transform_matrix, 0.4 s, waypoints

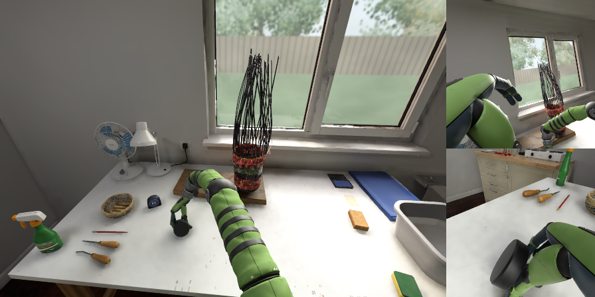R 681 -342 16, -43 12 -90, 36 93 -5, 28, tips 16 9 146, 15 70 144, 6 35 81. L 666 149 559, -15 -72 -68, -42 67 -61, 118, tips 15 27 141, 23 -110 144, 6 -110 144. Head -40 29. Camera 45 -59 840, 67 -56 -49, -64 -77 0
right matrix: -0.828 0.365 -0.426 0.681 0.349 0.930 0.117 -0.342 0.439 -0.052 -0.897 0.016; gripper: 0.028; thumb: 0.016 0.009 0.146; index: 0.015 0.070 0.144; middle: 0.006 0.035 0.081
left matrix: -0.894 -0.425 -0.146 0.666 -0.200 0.666 -0.718 0.149 0.402 -0.613 -0.680 0.559; gripper: 0.118; thumb: 0.015 0.027 0.141; index: 0.023 -0.110 0.144; middle: 0.006 -0.110 0.144
head: -0.700 0.506

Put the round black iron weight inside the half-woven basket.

right matrix: -0.826 0.369 -0.425 0.681 0.353 0.928 0.120 -0.341 0.439 -0.051 -0.897 0.015; gripper: 0.006; thumb: 0.015 0.017 0.146; index: 0.015 0.063 0.144; middle: 0.006 0.033 0.080
left matrix: -0.893 -0.425 -0.146 0.666 -0.200 0.666 -0.718 0.150 0.402 -0.613 -0.680 0.559
